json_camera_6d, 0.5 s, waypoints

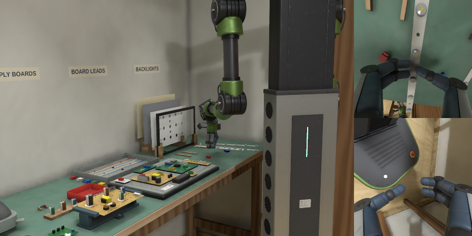R 583 448 1724, -65 74 13, -72 -67 18, 28, tips 0 -23 129, 12 22 131, -12 22 131. L 192 159 1935, 3 99 17, 42 -17 89, 8, tips 0 13 129, 12 -12 130, -12 -12 130. Base. Camera 1267, -2 -99 -15
{"right": {"position": [0.583, 0.448, 1.724], "rotation": [-0.224, -0.020, -0.974, -0.722, -0.668, 0.179], "gripper": 0.028, "thumb": [0.000, -0.023, 0.129], "index": [0.012, 0.022, 0.131], "middle": [-0.012, 0.022, 0.131]}, "left": {"position": [0.192, 0.159, 1.935], "rotation": [-0.909, -0.046, 0.414, 0.415, -0.166, 0.894], "gripper": 0.008, "thumb": [0.000, 0.013, 0.129], "index": [0.012, -0.012, 0.130], "middle": [-0.012, -0.012, 0.130]}, "base": [0.000, 0.000, 0.000]}

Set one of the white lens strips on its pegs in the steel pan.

{"right": {"position": [0.583, 0.448, 1.725], "rotation": [-0.224, -0.020, -0.974, -0.722, -0.668, 0.179], "gripper": 0.028, "thumb": [0.000, -0.023, 0.129], "index": [0.012, 0.022, 0.131], "middle": [-0.012, 0.022, 0.131]}, "left": {"position": [0.031, 0.124, 1.801], "rotation": [-0.995, 0.101, -0.017, -0.009, 0.080, 0.997], "gripper": 0.000, "thumb": [0.000, 0.006, 0.125], "index": [0.012, -0.007, 0.128], "middle": [-0.012, -0.007, 0.128]}, "base": [0.000, 0.000, 0.000]}
